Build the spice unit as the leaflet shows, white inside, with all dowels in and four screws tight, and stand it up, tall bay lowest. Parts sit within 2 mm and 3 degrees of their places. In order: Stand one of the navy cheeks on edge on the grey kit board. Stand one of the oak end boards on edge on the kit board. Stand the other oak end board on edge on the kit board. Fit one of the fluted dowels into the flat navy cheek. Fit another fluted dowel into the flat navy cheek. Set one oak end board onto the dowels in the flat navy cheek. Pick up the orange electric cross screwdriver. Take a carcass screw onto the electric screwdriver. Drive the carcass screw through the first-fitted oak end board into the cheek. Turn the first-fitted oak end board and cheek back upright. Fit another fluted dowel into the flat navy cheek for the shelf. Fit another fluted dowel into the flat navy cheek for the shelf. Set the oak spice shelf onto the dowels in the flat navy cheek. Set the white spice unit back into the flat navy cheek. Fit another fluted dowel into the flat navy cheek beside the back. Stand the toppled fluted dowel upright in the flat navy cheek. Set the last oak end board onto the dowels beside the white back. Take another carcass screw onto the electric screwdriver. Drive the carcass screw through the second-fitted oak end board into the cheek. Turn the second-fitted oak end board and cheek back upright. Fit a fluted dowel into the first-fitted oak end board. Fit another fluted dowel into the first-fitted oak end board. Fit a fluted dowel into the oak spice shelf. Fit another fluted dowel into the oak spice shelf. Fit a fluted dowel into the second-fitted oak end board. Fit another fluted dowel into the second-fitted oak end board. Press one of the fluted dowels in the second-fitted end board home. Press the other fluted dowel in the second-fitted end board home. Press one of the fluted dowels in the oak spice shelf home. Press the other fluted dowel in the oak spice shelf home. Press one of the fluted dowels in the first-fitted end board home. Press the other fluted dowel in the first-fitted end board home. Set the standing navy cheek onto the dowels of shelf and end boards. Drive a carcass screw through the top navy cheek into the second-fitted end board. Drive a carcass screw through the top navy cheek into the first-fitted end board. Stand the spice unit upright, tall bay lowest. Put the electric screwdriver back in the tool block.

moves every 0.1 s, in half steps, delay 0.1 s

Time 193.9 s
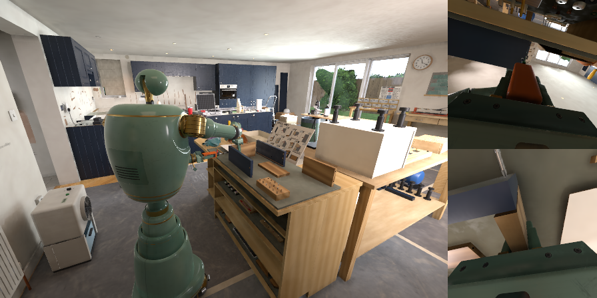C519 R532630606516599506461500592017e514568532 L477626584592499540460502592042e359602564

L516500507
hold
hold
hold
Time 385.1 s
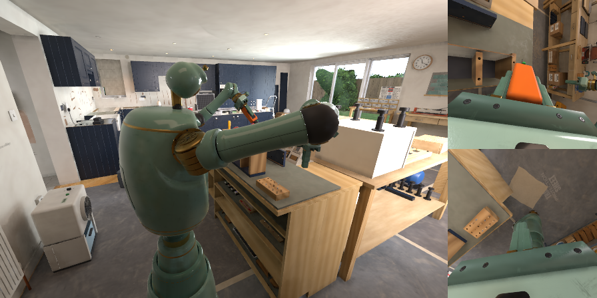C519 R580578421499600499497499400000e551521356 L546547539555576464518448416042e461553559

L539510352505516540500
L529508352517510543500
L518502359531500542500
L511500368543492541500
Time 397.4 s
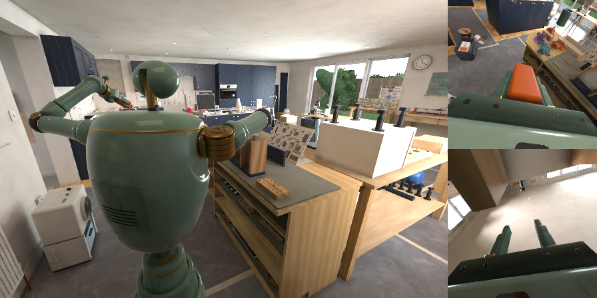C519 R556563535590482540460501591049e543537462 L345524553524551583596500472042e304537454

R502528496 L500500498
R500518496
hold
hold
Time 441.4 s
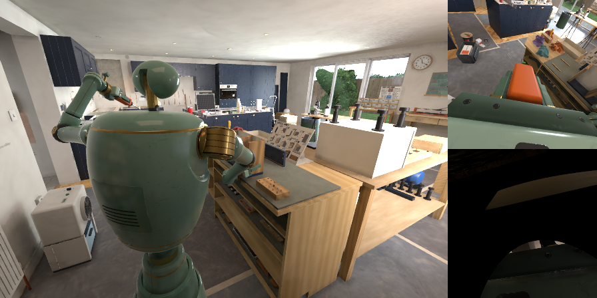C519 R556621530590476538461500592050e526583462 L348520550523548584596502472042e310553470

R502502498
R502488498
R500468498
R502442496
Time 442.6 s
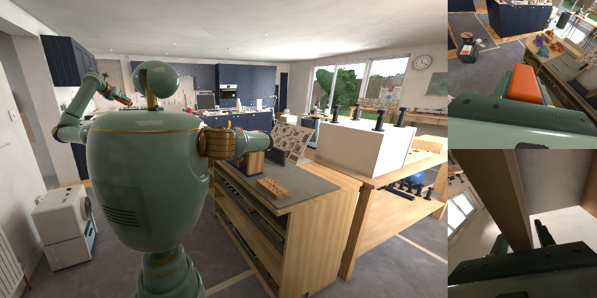C519 R557579530590478538461499592050e547560458 L348520550523548584596502472042e310553470

R525438464523522522500e514542475
R531464456526526526500e496588474
R533486452526528526500e477604478
R533498452524528526500e465592487
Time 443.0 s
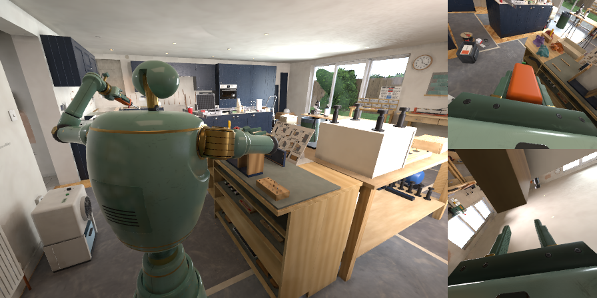C519 R561564524597488522476482595050e550567453 L348520550524548584596502472042e310553470

R529502452524528526500e456576495
R532500444530534530469e441568506
R539500431539542541500e424558521
R544504421545550549500e414542532
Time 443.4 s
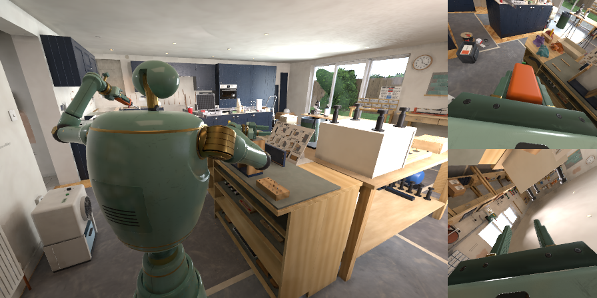C519 R569562513600507500503460592032e541584452 L348520550523548584596502472042e310553470

R544516417546554551500e413518542
R542536417546554553500e421500542
R535566426542550551500e434498531
R531592436539546547500e446500520
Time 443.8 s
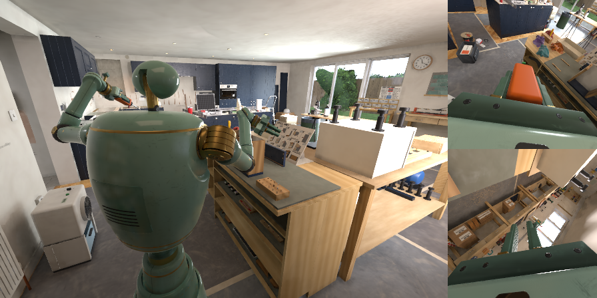C519 R578565496584548474553443563019e524589460 L348520550523548584596502472042e310553470

R526608444537542543500e453504513
R522614447535540539500e461502511
R522620449535540539500e475500508
R522618451535538539500e498500502
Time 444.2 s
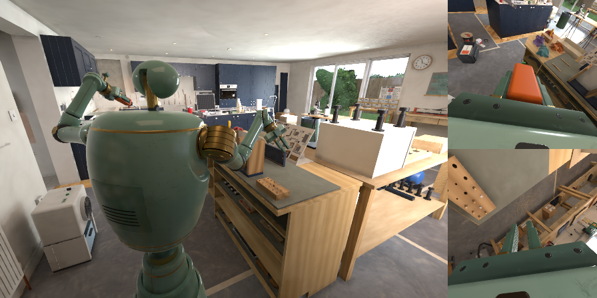C519 R585586482553579470585453525019e514589463 L348520550523548584596502472042e310553470

R521616453535538541500
R521612453535538539500
R521606457533536536500
R521592463530532534500
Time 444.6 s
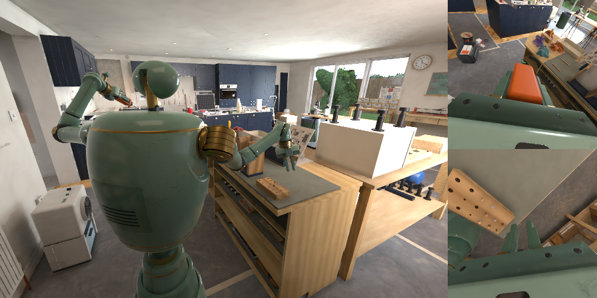C519 R589610472519597483597479488019e516589462 L348520550524548584596502472042e310553470

R516570471524524526500
R509546481515516515500
R505522490508508507500
hold
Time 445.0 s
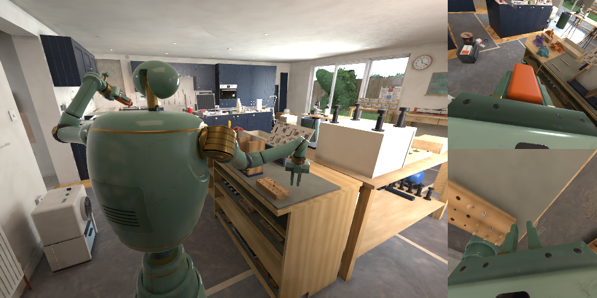C519 R593625466499600499595500469019e524588460 L348520550524548584596502472042e310553470

hold
hold
R500502498 L500500496
R500492498e498484502 L500490496e493476485
R500474498e498458504 L498472496e488452475
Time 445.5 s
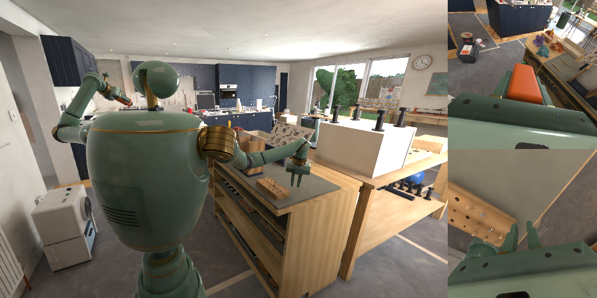C519 R593626465498600501594502467019e524588460 L348520549523548584596502472042e310553470

R500460498e496438506 L498456494e488436473
R500452498e496434506 L500450494e490428475
R500452500e496436506 L500450498e492430477
R500462500e496444502 L500458500e495444486
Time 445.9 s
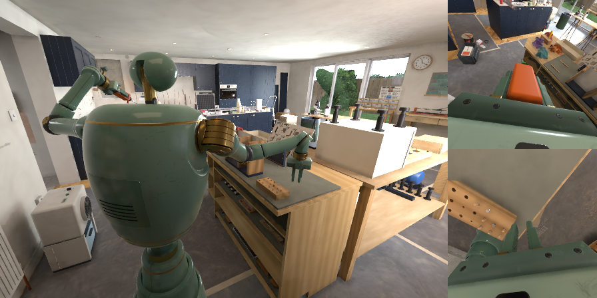C519 R593617465498600501594503467019e523576461 L348511549523548584596502472042e307539464

R500466500e498448500 L500464500e497452490
R500466500e498448500 L500464500e497452490
R500474498e498454498 L500474500e498464494
R500488498e498466498 L502488500e500484500
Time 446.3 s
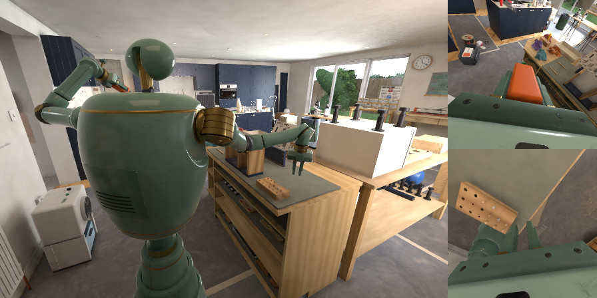C519 R593609465497600501594503467019e523564462 L348503549523548584596502472042e306527461

Le502496500
hold
L500500498
hold
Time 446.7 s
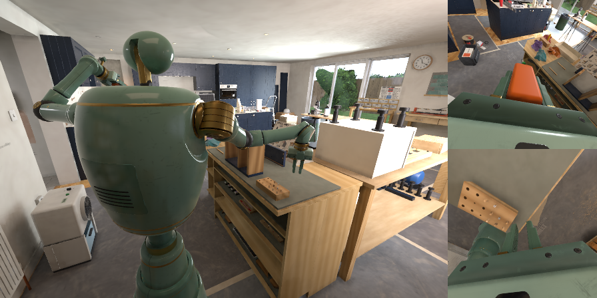C519 R593607465497600500594503467019e522560461 L348501550523548584596502472042e306525461

hold
B501501499
B502502498
R500504500 B504504496
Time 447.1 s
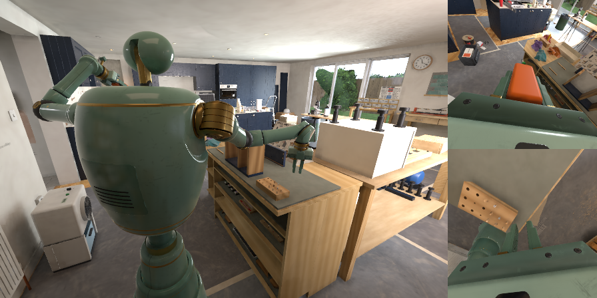C519 R593606465498600501594502467019e522560461 L348500550523548584596502472042e306525461

B506507494
B508509491
B510510489
B512512488
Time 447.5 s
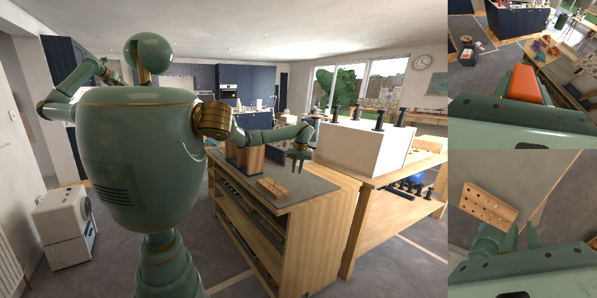C519 R592606465498600501594502465019e521560463 L349500554525548584595502470042e305525467

B514514486
B516515484
B517517483
B519519481
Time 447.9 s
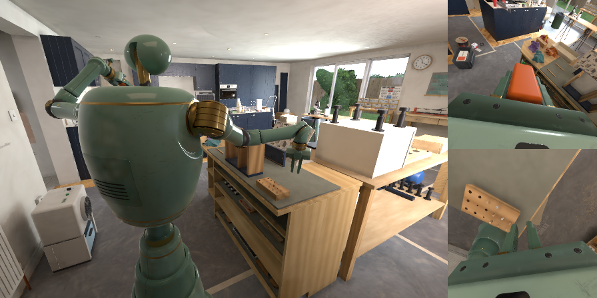C519 R591606466498600501592502462019e520560467 L352500565529548583594502466042e304525479

B521521479
B523522477
B523523476
B525525475
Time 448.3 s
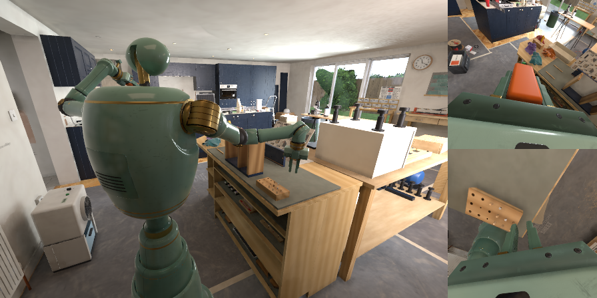C519 R589606467498600501590503457019e518560472 L356500579533548581592502461042e303525499

B527526473
B528527472
B528528471
B529529470
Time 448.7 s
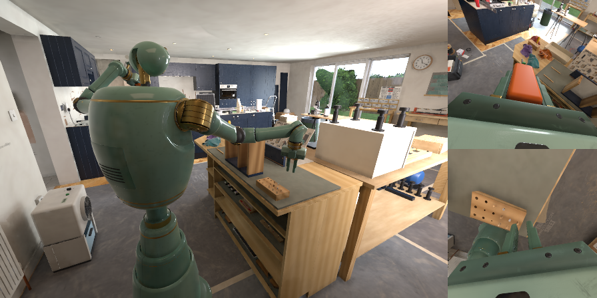C519 R586606469498600501586502449019e516560480 L364500602540548578588502453042e304525524

B531530469
B531530469
B532531468
B533532467
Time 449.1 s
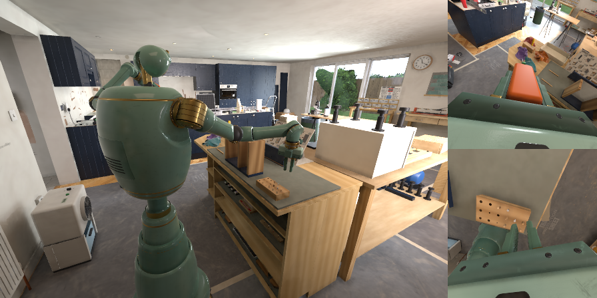C519 R583606471498600501581502441019e514560488 L374500624547548574584502445042e308525551

B532532467
B532532467
B534532467
B533531468
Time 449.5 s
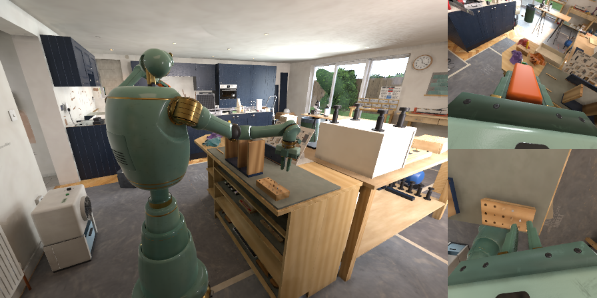C519 R580606473498600501574502433019e513560498 L387500647555548568577502437042e314525582

B533532467
B533532467
B532531468
B531531468
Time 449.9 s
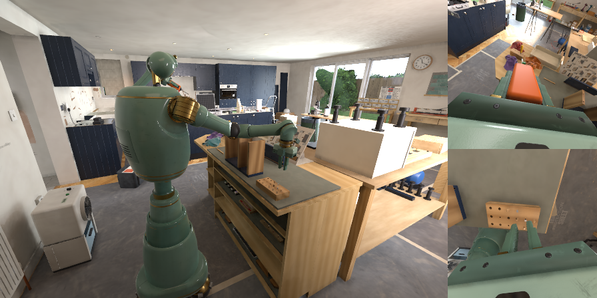C519 R577606477498600502567502426019e514560507 L403500669561548563571502429042e324525611

B531530469
B531530469
B529529470
B528528471
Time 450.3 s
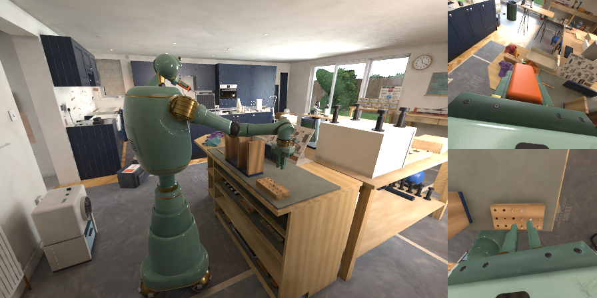C519 R575606480498600502560502420019e514560516 L420500687567548557564502423042e336525638

B527527473
B527527473
B526525474
B524523476
